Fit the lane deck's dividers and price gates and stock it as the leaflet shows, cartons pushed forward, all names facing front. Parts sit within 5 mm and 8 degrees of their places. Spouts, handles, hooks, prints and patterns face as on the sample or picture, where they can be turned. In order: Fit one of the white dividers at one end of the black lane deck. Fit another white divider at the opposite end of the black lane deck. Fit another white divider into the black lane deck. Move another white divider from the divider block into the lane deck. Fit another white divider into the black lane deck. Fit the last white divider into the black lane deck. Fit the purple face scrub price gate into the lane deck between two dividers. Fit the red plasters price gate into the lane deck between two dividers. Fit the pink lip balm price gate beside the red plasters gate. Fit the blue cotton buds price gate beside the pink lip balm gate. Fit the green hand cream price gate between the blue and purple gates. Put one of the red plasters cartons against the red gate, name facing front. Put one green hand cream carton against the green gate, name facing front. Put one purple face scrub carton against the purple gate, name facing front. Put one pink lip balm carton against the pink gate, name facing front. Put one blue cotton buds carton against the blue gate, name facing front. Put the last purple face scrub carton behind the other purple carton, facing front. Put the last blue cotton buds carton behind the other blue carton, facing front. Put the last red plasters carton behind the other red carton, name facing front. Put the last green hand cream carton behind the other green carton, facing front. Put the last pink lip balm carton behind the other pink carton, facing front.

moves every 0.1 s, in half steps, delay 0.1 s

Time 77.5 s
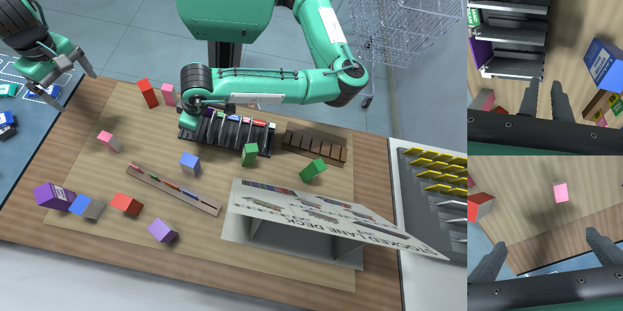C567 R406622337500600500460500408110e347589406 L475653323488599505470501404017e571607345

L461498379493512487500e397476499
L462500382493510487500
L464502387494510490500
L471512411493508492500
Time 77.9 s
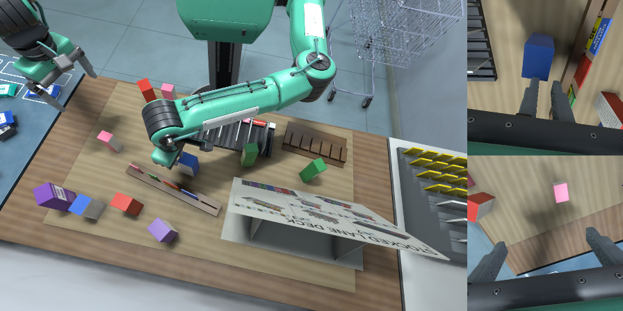C567 R406622337500600500460500408110e347589406 L467654297497600503463502407017e547603346

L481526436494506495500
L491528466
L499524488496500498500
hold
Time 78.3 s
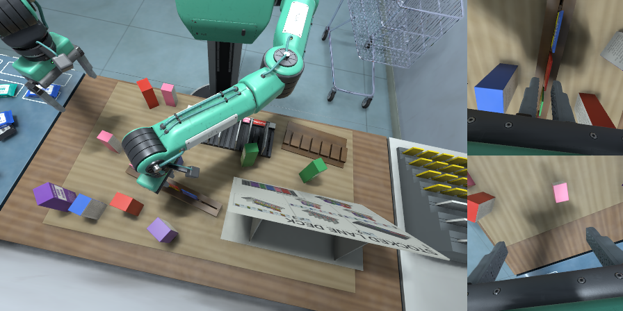C567 R406622337500600500460500408110e347589406 L464659288500600501460501408017e535606348

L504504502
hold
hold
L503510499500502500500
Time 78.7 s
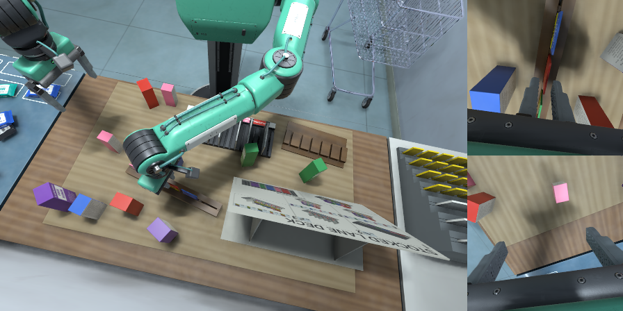C567 R406622337500600500460500408110e347589406 L464660288500600500460500408017e535606348

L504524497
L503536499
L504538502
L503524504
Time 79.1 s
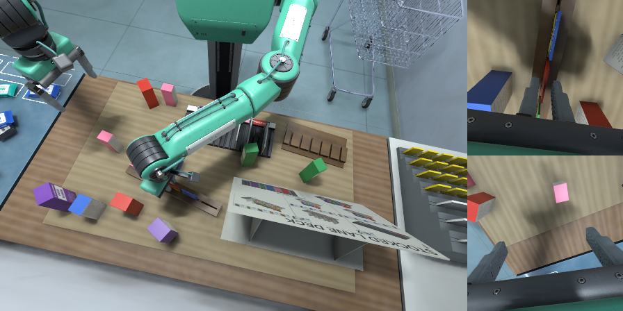C567 R406622337500600500460500408110e347589406 L464667287501600500460501409017e534610349

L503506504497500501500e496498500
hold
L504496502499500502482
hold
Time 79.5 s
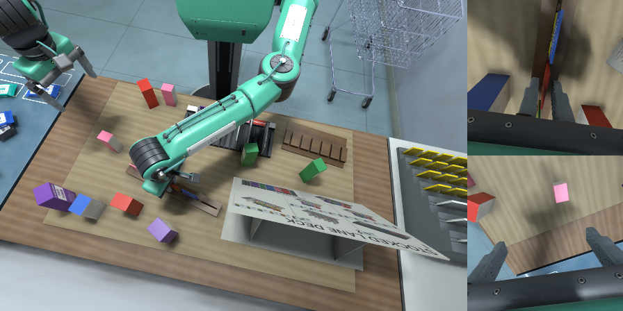C567 R406622337500600500460500408110e347589406 L464668287500600499459500409012e535610348

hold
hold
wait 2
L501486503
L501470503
